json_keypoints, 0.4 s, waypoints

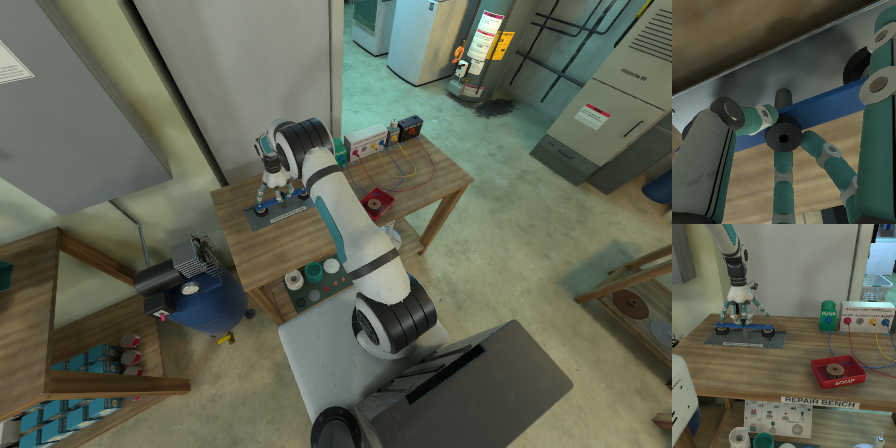R 726 34 933, 0 0 -100, -97 -24 0, 28, tips 0 -22 147, 100 -32 140, 13 18 147, -13 17 147, -89 -29 145. Camera 6 154 1746, 49 -26 -83, -47 -88 0
{"arm": {"points": [726.6, 34.3, 1052.8, 749.7, 40.0, 932.8, 702.7, 28.5, 932.9], "thumb": [0.0, -22.1, 147.2], "index": [100.1, -32.4, 139.9], "middle": [13.5, 18.4, 147.3], "ring": [-13.1, 17.3, 146.7], "little": [-89.3, -29.0, 144.9]}}

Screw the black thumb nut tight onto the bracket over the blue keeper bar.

{"arm": {"points": [726.8, 34.1, 1052.4, 754.1, 40.5, 932.3, 698.7, 27.1, 932.5], "thumb": [0.0, -27.3, 146.7], "index": [99.5, -32.0, 140.7], "middle": [16.7, 22.0, 146.5], "ring": [-15.3, 21.7, 146.1], "little": [-89.0, -28.8, 145.1]}}
